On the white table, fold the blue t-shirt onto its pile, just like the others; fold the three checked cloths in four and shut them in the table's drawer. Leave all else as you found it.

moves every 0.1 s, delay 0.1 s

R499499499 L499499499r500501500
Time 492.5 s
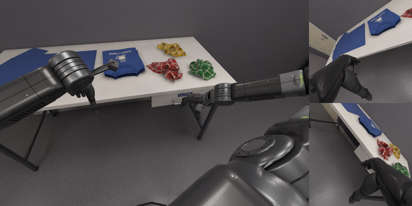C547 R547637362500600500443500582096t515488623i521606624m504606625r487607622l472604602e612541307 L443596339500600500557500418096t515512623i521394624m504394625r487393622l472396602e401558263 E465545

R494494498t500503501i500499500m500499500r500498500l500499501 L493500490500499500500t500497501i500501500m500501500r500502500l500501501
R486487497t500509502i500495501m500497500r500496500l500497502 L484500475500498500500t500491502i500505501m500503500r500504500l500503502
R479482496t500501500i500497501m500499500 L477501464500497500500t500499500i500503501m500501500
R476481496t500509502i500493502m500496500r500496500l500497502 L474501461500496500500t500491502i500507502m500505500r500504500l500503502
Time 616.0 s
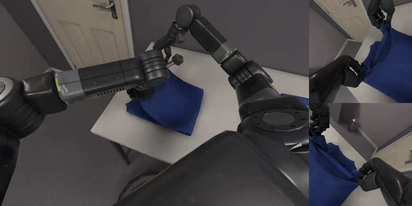C555 R510613385513599497403513519003t516541622i520560625m504559625r488555622l472557609e577584330 L490613334508599489559487420002t516458623i521442625m504441625r487446622l473445610e430558284 E469554

R484523503 L484523506499497499500e495519496
R484524503501500498500 L485524505499497499500e495526494
R485523503 L485524505499497499500e497528494
R485524503500500499500 L486524504499497499500e497522494
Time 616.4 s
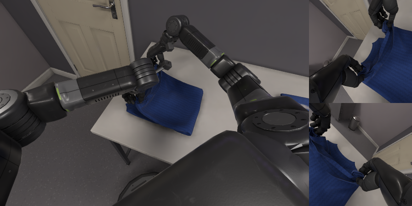C555 R504622387515599497403516519003t516541622i520560625m504559625r488555622l472557609e570588331 L484622337510599488562484423002t516458623i521442625m504441625r487446622l473445610e427565282 E469554

R486524503500500499500 L487524504500497500500e499517495
R488524503 L488525504500497500500e501519494
R489526501 L490527503500497500500e503524493
R491525501 L491525503500497500500
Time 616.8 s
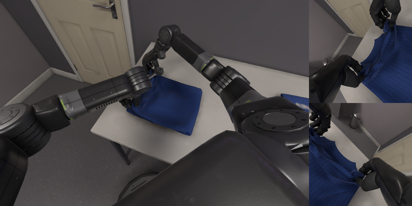C555 R498633389517598497403517519003t516541622i520560625m504559625r488555622l472557609e564591331 L479633339511599487565483426002t516458623i521442625m504441625r487446622l473445610e426574279 E469554

R494516500 L495515501
L498504500501499500500
hold
L499499498
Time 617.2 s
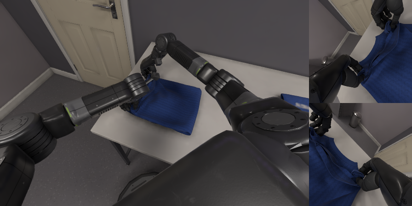C555 R496640389517598497403517519003t516541622i520560625m504559625r488555622l472557609e561593331 L477640340512598487567483428002t516458623i521442625m504441625r487446622l473445610e427579278 E469554

hold
hold
hold
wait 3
R499501498500500501500 L500502500501499501500
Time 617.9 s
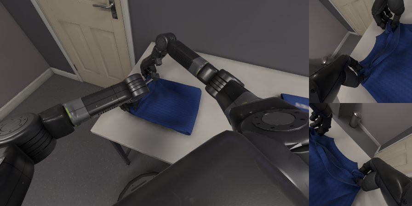C555 R496640389517599497403517519003t516541622i520560625m504559625r488555622l472557609e561593331 L477640340512599488567483428002t516458623i521442625m504441625r487446622l473445610e426579278 E469554

R498504497500500502500 L499505500501498501500
R497506496500500502500 L499507500502498501500
R497506496501500502500 L498507500502497501500e505509498
L499505500e505509498
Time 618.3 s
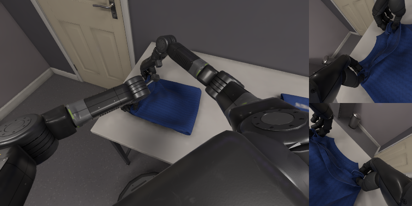C555 R495642389515599497403515519003t516541622i520560625m504559625r488555622l472557609e561594330 L476642341511599490569485429002t516458623i521442625m504441625r487446622l473445610e427580277 E469554

hold
hold
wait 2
R498499499500500501500 L499498499500500501500t501491497i500507498
R497498499m501497499 L498498500501499501500t500492497i500506498
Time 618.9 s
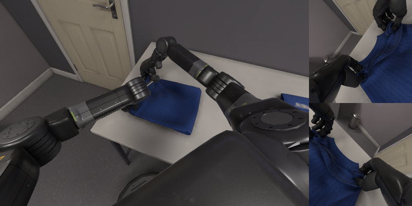C555 R494643388514599498403514519003t516541622i520560625m504559625r488555622l472557609e562595329 L476643341510599490570486430002t516458623i521442625m504441625r487446622l473445610e428582277 E469554

R497498499t500506498i500493498m501498499r500501500l500501500 L497498500t500496499i500504499m500503499r500498500l500498500
R497497499500500501500t499497501i500499500m500502500r500505500l500505500 L497498500501499501500t500503501i499500500m500500499r500495500l500494500
Rt499489502i501504500m500506500r500508500l501507500 L497498500t499512501i500493500m500494500r500490500l499490500
R498497499501500501500i500502500m500503500l500507500 L498498500501499501500t499508501i500497500m500498500r500494500l500494500
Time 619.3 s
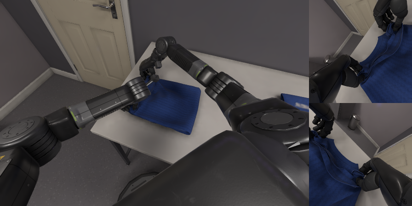C555 R493642389512599497403513519006t516539623i521560625m504560625r488558622l472560609e561595330 L475643342509599492571488431005t516461623i521442625m504441625r487443622l472441610e428582277 E469554

R498497499501500501500t499486501i500508500m500507500r500509500l500508500 L498497500t499511501i500493500m500494501r500492500l500493500
R498497498t499495500i500503500m500502500r500504500l500504500 L498497500501499501500t500504500i500498500m500498500r500497500l501497500
R498497498500500501500t500493500i500507500m500507500r500507500l500507500 L498497500t500508500i500493500m500493500r500493500l500492500
R498497498t500499500i500502500m500503500r500503500l500503500 L498497500501499500500t500502500i500498500m500498500r500498500l500498500
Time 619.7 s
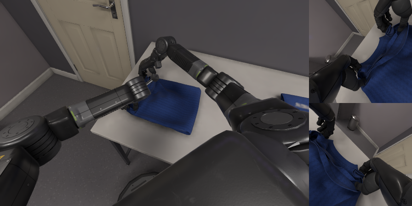C555 R493642388511599498403511519025t515527624i521566625m504566625r488567622l473568609e561595329 L474642342508599493572489432021t515471624i521435625m504435625r487435622l473433610e428582277 E469554

R498497499500500501500t500494500i500507500m500507500r500507500l500507500 L498497500501499500500t500506500i500494500m500494500r500494500l500493500
R498497498t500497500i500503500m500503500r500503500l500503500 L498497500501499501500t500502500i500498500m500498500r500498500l500497500
R498497498501500501500t500494500i500506500m500506500r500506500l500506500 L498497500501499501500t500507500i500493500m500493500r500493500l500493500
R498497498501500501500t500497500i500502500m500502500r500502500l500503500 L498497500501499501500t500502500i500498500m500498500r500498500l500498500
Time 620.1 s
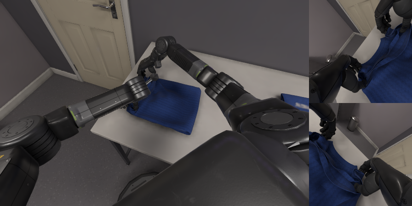C555 R492641388510599498402510519036t515522624i521572625m504572625r487573622l473574609e561595329 L474642343507600494573490432032t515476624i521430625m504430625r487429622l472427610e428581277 E469554

R499496499500500501500t500495500i500505500m500505500r500505500l500505500 L498497500t500506500i500494500m500494500r500494499l500495499
R499496498500500501500t500497500i500502500m500502500r500502500l500502500 L499497499500499501500t500502500i500498500m500498500r500498499l500498499
R499496498t500495500i500504500m500505500r500504500l500504500 L499496499501499501500t500505500i500495500m500495500r500495500l500495500
R499497497500500501500t500497500m500502500 L500496499501499501500t500503500i500498500m500498500r500498500l500498500
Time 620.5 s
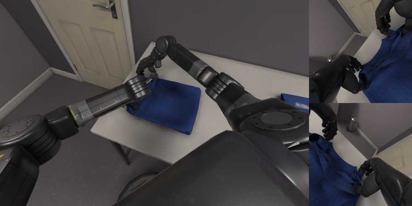C555 R491640388508600498402509519045t515517624i521577625m504577625r487577622l473579610e562595329 L473641343506600494574492434042t515481624i521424625m504424625r487424621l472422609e429581277 E469554

R499496498500500501500t500496500i500505500m500504500r500505500l500505500 L499496500501499501500t500505500i500496500m500496500r500496500l500496500
R499496498i500503500r500503500
R500497498501500501500 L499497499500499500500
hold
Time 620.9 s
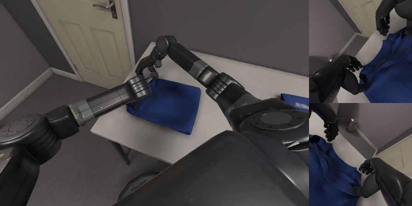C555 R491639388507600498402508519053t514513624i521581625m504581625r487582622l472585610e562595329 L473640344505600496575493434051t514486624i521420625m504420625r487420621l472417609e429581278 E469554

hold
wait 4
R498498499t501497500i500502500m500502500r500502500l500501500 L499499500t501502500i500497500m500498500r500497500l500498500
R498498498 L499499500501499500500i500498500r500498500
R498499498t500496500i500504500m500504500r500504500l500503500 L499499501t500504500i500496500m500496500r500496500l500496500
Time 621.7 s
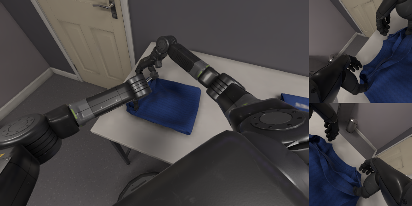C555 R491639388507600499402507519056t515511624i521582625m504582625r487583622l472585610e562596329 L473640344505600495575493435054t515487624i521419625m504419625r487418621l472416609e429580278 E469554

R498499497t500498500i500502500m500502500r500502500l500502500 L499499501500498500500t500502500i500498500m500498500r500498500l500498500
Rt500497500i500504500m500504500r500504500l500503499 Lt500505500i500495500m500495500r500495500l501496500
R498498498i500502500m500502500r500502500l500501500 L499499500500499500500t500502500i500498500m500498500r500498500l501499500
R498499498t500496500i500504500m500504500r500504500l500504499 L498499501500499500500t500505500i500495500m500495500r500495500l501499500
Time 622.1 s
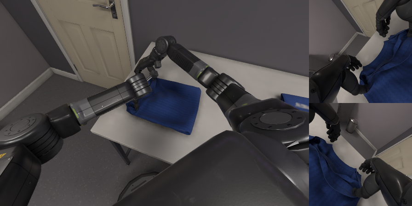C555 R490639387507600499402507519064t515508624i521586625m504586625r487587622l472589609e562596329 L473640345505600496577493436062t515491624i521414625m504414625r487414621l472411609e430580278 E469554

R497499498 L498499501i500497500l500497499
L498498500500499500500
L499498499
hold
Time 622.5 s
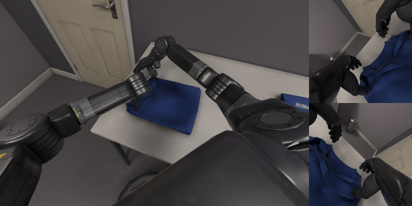C555 R489639387507600499402507519070t515505624i521589625m504589625r487590622l472592608e562596329 L472640345505600495578493437069t515495624i521411625m504411625r487410621l473408608e430580278 E469554

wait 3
R500502498 L500503499
R500506498 L500506499
R500508499 L500508498
R499508499 L500507499
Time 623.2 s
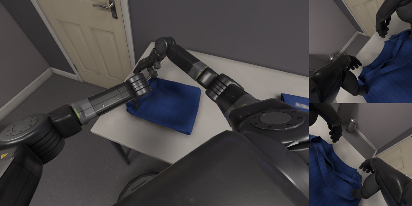C555 R490641387507600499402507519070t515505624i521589625m504589625r487590622l472592608e562596328 L472641345505600495578493437069t515495624i521411625m504411625r487410621l473408608e431581278 E469554

R499508499 L499508499
R500508498 L500508499
R500508499 L500508498
R500508499 L500507498
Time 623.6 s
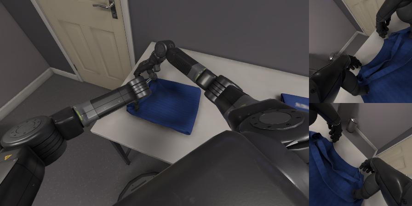C555 R489644387507600499402507519070t515505624i521589625m504589625r487590622l472592608e561598328 L472645346505600495578493437069t515495624i521411625m504411625r487410621l473408608e432583278 E469554

R500505499 L499504499
Lt500501500
Rt501501501
hold
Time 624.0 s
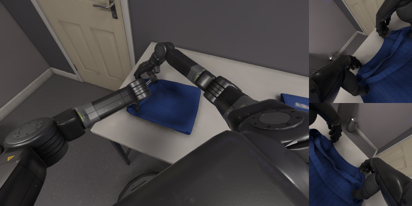C555 R489646388507600499402507519071t514503624i521589625m504589625r487590622l472592608e560598328 L472647346505600495578493437070t515496624i521411625m504411625r487410621l473408608e432584278 E469554

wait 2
Rt501502500
Lt500499501
Rt501500500i500499500r500497500l500497501 Lt500496501i500502500m500501500r500505500l500505501
R501502498t501509500i500495500m500497500r500493500l500493501 Lt500489500i500505500m500503500r500506500l500506501
Rt501518500i500490500m500494500 L501501498t501482499i499509500m500505500
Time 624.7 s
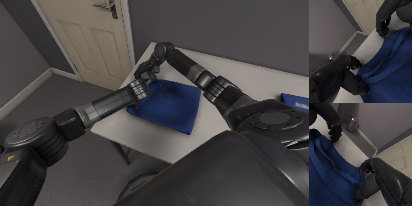C555 R489646388507600499402507519070t515504624i521589625m504589625r487588622l472590609e560598328 L472647346506600495578493437068t515495625i521412625m504411625r487413621l473412609e432584278 E469554

Rt501524499i500488500m500493500r500496500 L501501498501500501500t501477498i499510500m500506499r500503500l500502500
Rt502523497i500489499m500492499r500496500l500497500 Lt502478497i500511499m500507499r500505500l500504500
R500503498t502518497i500491499m500492499r500492500l500493500 Lt501485498i500509499m500508499r500508500l500508500
Rt501510498i500493499m500492499r500490500l500490500 Lt501494499i500505500m500505500l500506500
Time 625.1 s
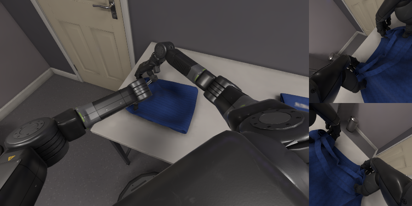C555 R489646388507600499402507519039t515523623i521575625m504580624r487581622l472583609e560598328 L472646346505600496578493437037t516474623i521425625m504419624r487419621l473417609e432584278 E469554

Rt500502500i500496500m500494500r500491500l500491500 L499502499t500504501i500499500m500501500r500501500l500501500
R501503498500500501500t500500501i500499501r500495500l500496500 Lt499511502i500496501m500499501
Rt500496501i500504501m500500501r500501500l500502500 Lt499512502i500495501l500498500
Rt500493502i500505501m500501501r500504500l500504500 L501501498i500499500m500502500r500501500l500501500
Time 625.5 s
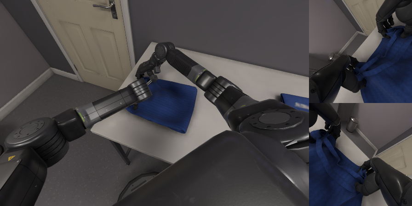C555 R490646387506600499402506519032t515525623i521570625m504574624r487571622l472573609e561598328 L472646346505600496578494437038t515476623i521424625m504421625r487422621l473420609e432584278 E469554

R501504499499500501500t500492501i500505500m500502500r500505500l500505500 Lt500508501m500502500
R502504498t500494501i500501500m500499500r500501500l500501500 L502502498501500501500t500501500i500504499m500504500r500504500l500503500
R503504498t500495501m500498500 Lt501492499m500501500r500505500l500505500
R503504498500500500500t500497501m500499500r500496500l500496500 Lt502484497i500507499m500502499
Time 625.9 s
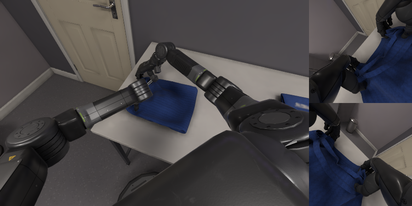C555 R490646387506600499402506519038t515522623i521575625m504576625r487576622l472578610e561598328 L473646346505600497578494438041t514481624i521425625m504425625r487424621l473422609e433584278 E469554

R503504498t501506500i500496500m500499500r500495500l500494500 Lt503478495i500510499m500504499r500503500l500503500
Rt501514497i500492498m500497499r500495500 L500502499t502481495i500509498r500503500l500502500
R502504498500500501500t502520495i500488497m500494498 Lt501487497i500508499m500505500r500504500l500504500
R501504498m500494499r500497500l500498500 Lt501491498i500507499m500505500r500504500l500504500
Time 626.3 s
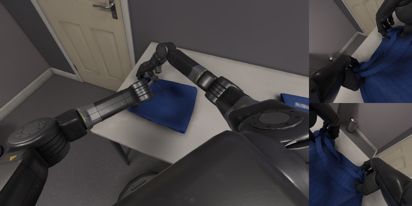C555 R490646387506600499402506519028t515528623i521569624m504573625r487570622l472572610e561598328 L473647346504600497578495437017t516462620i521433624m504428624r487429621l472427609e433584278 E469554

Rt501513496i500494499m500495499r500497500l500497500 L499501499i500507499m500505499r500504500l500504500
Rt501509498i500496500m500495500r500496500l501496500 Lt501492498i500507499m500504499r500504500l500504500
Ri500495500 L499501499500500501500t501491498i500508499m500504500r500504500l500504500
R500503498t501508498m500496499r500497500l500497500 Lm500503500
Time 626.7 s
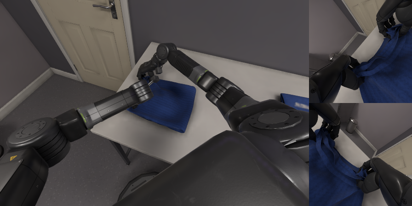C555 R491646387505600500402505519011t516539620i521562623m504568624r487566622l472568610e562598327 L473647346504600497578495437011t516460621i521436624m504433624r487434621l472432609e433584278 E469554

Rt501508498i500494499m500495499r500497500l500497500 L500501498t501490497i500509498m500504500r500503500l500503500
R501503498t501508498r500497500l500497500 L500502498501500500500t501489496m500504499r500503500l500503500
Ri499494499m500495500l500497500 Li499509497m500504499
R501503498500500500500t501509497i499493498r500498500 Lt501489496i499510497m500504499r500502500l500502500
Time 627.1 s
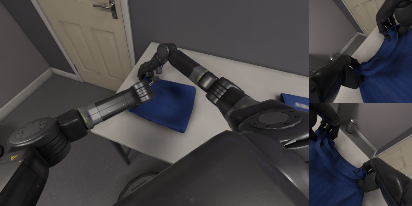C555 R491646387504600500402504519007t516541621i521561624m504565624r487563622l473565610e562599327 L474646345503600498578496437009t516459621i521436625m504435624r487438622l472436609e433584278 E469554

Rm500496499r500498500l500498500
Rt501510497i500492498m500496499r500497500l500498500 L500502499
R501504498m500496499 Lr500501500e504507497
R502504498500500500500 L500502498500500501500m500504499
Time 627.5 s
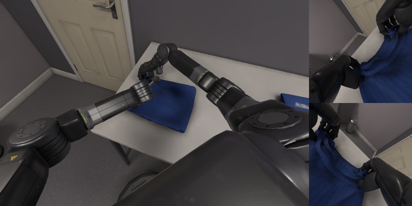C555 R491646387504600500402504519006t516542621i521561624m504564624r487560622l472562610e563599327 L474646346503600498578496437008t516459621i520437625m504436624r487439622l472437609e433584278 E469554

Rt501511496i500491497m501495499r500498499l500498500
R501504498499500500500 Ll500501500
R501504498i499490497 Lt501488496r500501500
Rt501511496i499490497m500495498 L500502499
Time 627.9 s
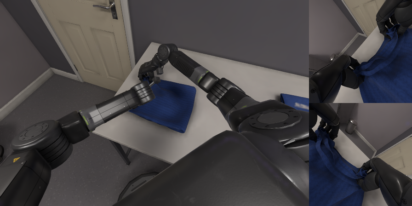C555 R491646387503600500402503519005t516542621i521561625m504563625r487559621l472560610e563599327 L474647345503600498578497437008t516459621i520437625m504436625r487439622l472438609e434586277 E469554

Rr500499500
Rl500499500 Li500511497r500501500
Lm500505498
Rr500499500
Lr500502500l500501500
Lt501488495
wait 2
R501503498
R502499498 L500497498
R503493498 L501491498
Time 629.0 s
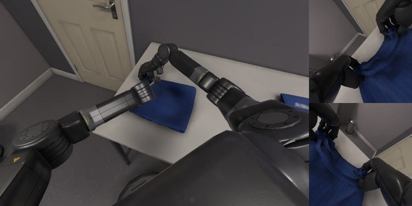C555 R491646387503600499402503519004t516542622i521561625m504563625r487558622l472559610e563599327 L474647345503600498578497437007t516459622i521436625m504436625r487441622l472439609e434586277 E469554

R503489498t501512495m500495498 L501487498i500511497
R503486498i500490497 L502485498
R502484497m500495499 L502485497i499511497
R502483497r500499500 L502485496t501487495
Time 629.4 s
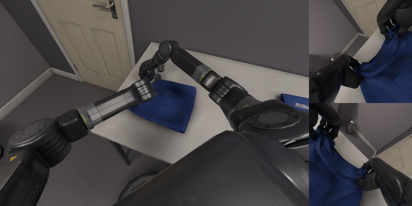C555 R492642386504600499402504519003t516543621i521560625m504562624r487557622l472559610e565598327 L475642345503600498578497437006t516459622i521438625m504438624r487441622l472439609e433585277 E469554

R502483497i499489496l500499500 L503485497
R504485498t501512495m500495498r500499500 L503485497
R503485498 L503485497m501504499l500501500
R503484498 L503484497r500501500
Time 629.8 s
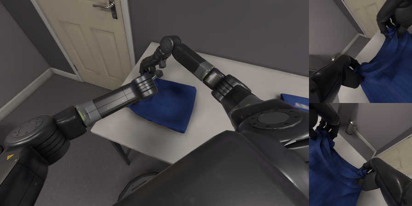C555 R494636386504600499402504519003t516543621i521560625m504561625r487557622l472558610e567596327 L476636344503600498578497437006t516459622i520438625m504438624r487441622l472439609e433583278 E469554

R503484498 L503485497
R503486498r500499500 L503486497m500504499
R502491498 L502491498t501486495
hold
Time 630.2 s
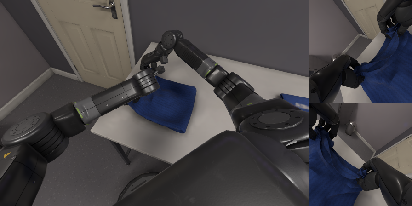C555 R495631385504600499402504519003t516543622i521560625m504561625r487556622l472558610e568594328 L477631343503600498578497437006t516459622i520438625m504438624r487442622l472440609e433581279 E469554

Li500512496
Lt501486494m500505498r501501499l501501500
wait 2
R504488497 L504488496500501499500r500501500e500492503
R509478496500500499500 L509478495499503499500e500483506
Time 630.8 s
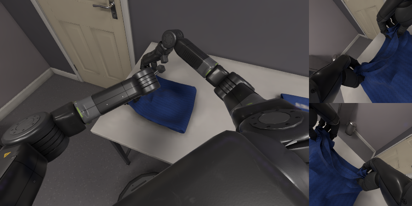C555 R495631385504600499402504519003t516543622i521560625m504561625r487556622l472558610e569594328 L478631343503600498578497437005t516459622i521438625m504439624r488443621l473441609e433580279 E469554

R512471495500500498500 L511472494499504499500e500476509
R513473494 L512473493499504499500e500475508
R513473494500500498500 L512473493499503498500e501473508
R513473495500500498500 L513473493499503498500e503471507
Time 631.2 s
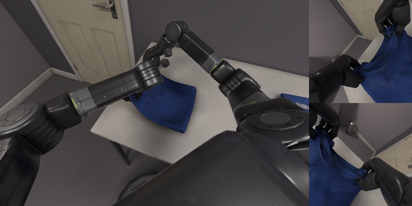C555 R499621383505600499402505519003t516543622i521560625m504561625r487556622l472558610e572590329 L482621341504600497575495434005t516459622i521438625m504439624r488443622l473441609e432572282 E469554

R513474494 L513474493499503499500e504472506
R514474493499500498500 L514474493499503499500e507477505
R515475493 L515475492498503499500e507479504
R515475493500500498500 L516475492498504499500e509476504
